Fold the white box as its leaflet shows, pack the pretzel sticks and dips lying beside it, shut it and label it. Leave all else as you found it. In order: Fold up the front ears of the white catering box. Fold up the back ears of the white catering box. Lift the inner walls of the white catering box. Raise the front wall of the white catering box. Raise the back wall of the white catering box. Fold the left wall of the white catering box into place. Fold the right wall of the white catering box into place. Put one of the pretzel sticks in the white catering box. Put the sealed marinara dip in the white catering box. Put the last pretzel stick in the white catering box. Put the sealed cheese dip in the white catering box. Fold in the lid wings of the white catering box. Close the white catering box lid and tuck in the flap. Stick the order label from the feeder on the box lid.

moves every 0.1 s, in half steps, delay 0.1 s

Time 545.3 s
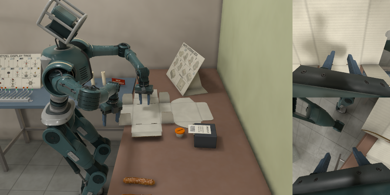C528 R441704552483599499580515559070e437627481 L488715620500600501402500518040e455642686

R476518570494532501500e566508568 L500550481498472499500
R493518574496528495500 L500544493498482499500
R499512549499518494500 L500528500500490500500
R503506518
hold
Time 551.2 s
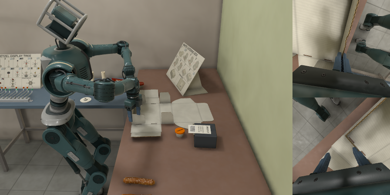C528 R475703562500600500552500586070e451626496 L468708620501600500400501499003e452639692

R542462505499504490500e503476509 L502518501
R578454507500508486500e510476518 L499524502
R605476510503512485500e518488528
R621498511504516486500 L497526501
R628504511503516485500
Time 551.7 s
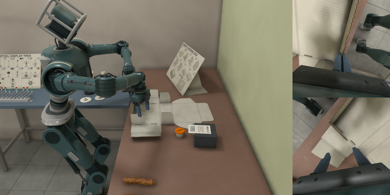C528 R492697564510600501557494582070e453622499 L468708620501600500400501499003e452639691

R627502513503516485500
R629500514503516485500
R612512515505522484500
R588532514507532485500
R555558514510544488500
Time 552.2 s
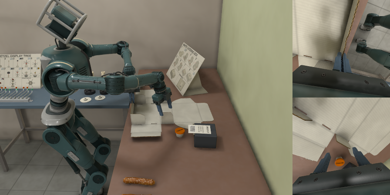C528 R522699567522598500570484570070e461626512 L468709620501600500400501499003e452640691

R518582516515554491500
R497576512513546494500e504530512
R493544507507524497500
hold
hold
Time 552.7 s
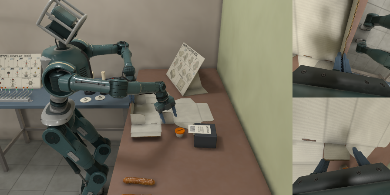C528 R526713570527596500587475542070e463634519 L468709620501600500400501499003e452640691

hold
hold
hold
R500502500
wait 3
R484496499500500504500
R468486498500500512500
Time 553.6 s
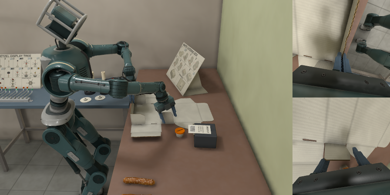C528 R524713569526596500587476542070e463634518 L468709620501600500400501499003e452640691

R461472498500502514500
R457462501501502517500
R445460500500506519500
R433464500500510522500
R429476504500520522500
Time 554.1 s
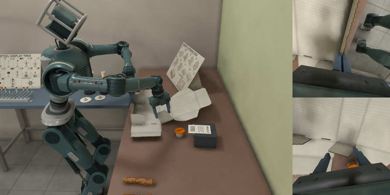C528 R514704569515599500591487539072e462629514 L468709620501600500400501499003e452640691

R429488507501528520500
R432498509502532515500
R438508508501534513500
R446520506501530510500
R454530506499526509500
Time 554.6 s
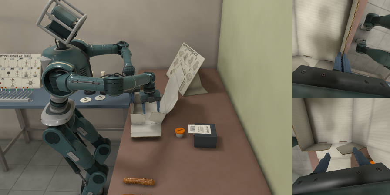C528 R498701572503600500599497515071e460627510 L468709620501600500400501499003e452640691

R460540503498520506500
R468544501500514504500
R482540498500508504500
hold
hold
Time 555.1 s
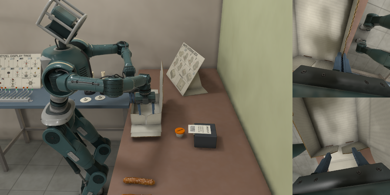C528 R492704573502600500600498502066e459628509 L468709620501600500400501499003e452640691

hold
R481538474 L492518476e511506476
R480536454 L489518455501496503500e519504460
R480538457498498503500 L486518451498496503500e515510465
hold
L499508480
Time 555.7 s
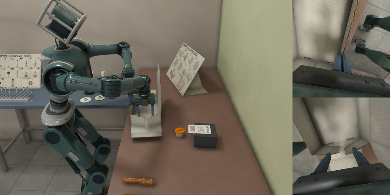C528 R491704568501600501600499502068e457628505 L467711616500600502400500497003e454640687

R490534494
L499506483496502500540
L498502489496502500540
L497496498497500501540
L499490516500498500540
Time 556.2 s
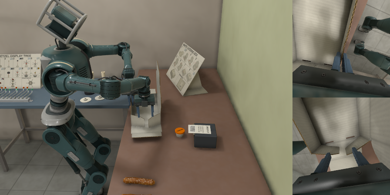C528 R491704567501600500600499502067e456628504 L466711614500600500400500497012e455641686

L500480522498500499534
R489530498499500502500 L501452517500502500500
L504424517500508500500
L511434535501528498500
L516464560500548500500
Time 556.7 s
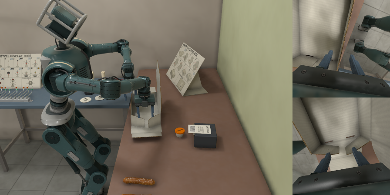C528 R491705566500600500600500502068e456628504 L466701618500600500400500499055e453635691

L520486577502560501500
L522494581500562500500
L522500581501562498500
L525502583501562498500
L527506588499562497500
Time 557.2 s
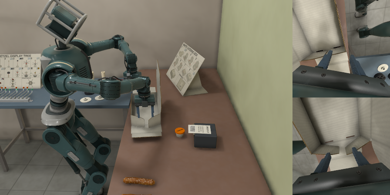C528 R491705566500600500600500502068e456628504 L471696637500600499411501546055e443632706

L531510593497562498500
L531516596495560497500e440504552
L536518596493560496500e446500544
L537520598492560495500
L538520596492560495500
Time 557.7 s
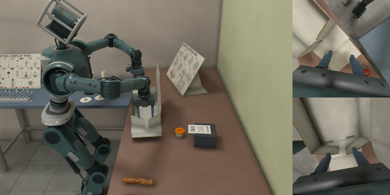C528 R491705566501600500600499502068e456628504 L478698661502600494448506585055e429633719

L537524595493558496500
L536528592492556495500
L529548578491540496500
L517570559494522498500
L508582531500508500500
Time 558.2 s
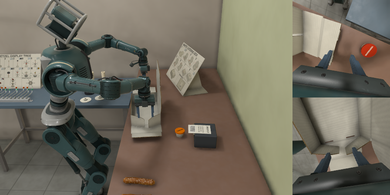C528 R491705566501600500600499502068e456628504 L487706684501599485492515599055e421636724

L503578507506502499500
L501548484503500499500
L499518468496500500500
L498492466484500499500
L496482469475500498500
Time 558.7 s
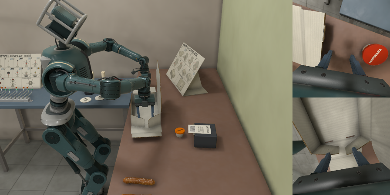C528 R491705566500600500600500503068e456628504 L488720685500599484496516599055e423642722

L493482455471500498500e488500507
L491486437472500499500e496500502
L493478434477500499500
L496468440479500499500
L500456445479500499500
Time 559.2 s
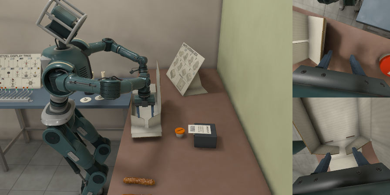C528 R491705566500600500600500503068e456628504 L486715671502592460496540592055e421642724

L502452444477500499500
L505456441475502498500
L504464431477502499500
L505474425481500500500
L504482419486500500500
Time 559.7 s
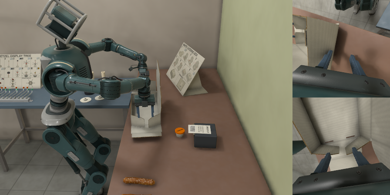C528 R491704566501600500600499503068e457628504 L486704658503583444497556583055e421642724

L505492422
L505500422502500497500e536496478
L505508432514500493500
L504512446525500490500
L505514458531498489500
